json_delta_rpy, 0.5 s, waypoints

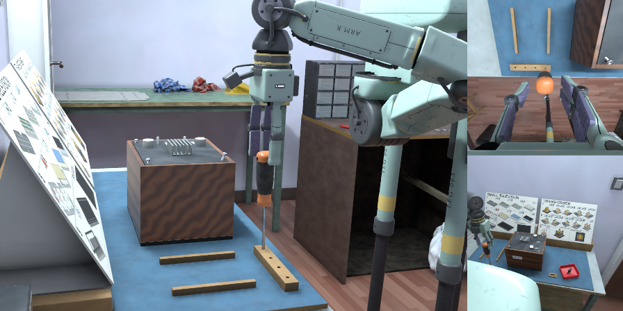R 555 191 215, 0 0 -100, 4 -100 0, 56. Base. Camera 868 1120 441, -25 -94 -24, -97 25 4

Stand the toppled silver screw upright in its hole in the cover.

{"arm": {"position": {"x": -0.1, "y": 0.3, "z": -71.3}, "rotation": {"roll": 0.0, "pitch": -0.1, "yaw": 0.0}}, "base": {"forward": -0.1, "left": 0.1, "turn_left": 0.0}}
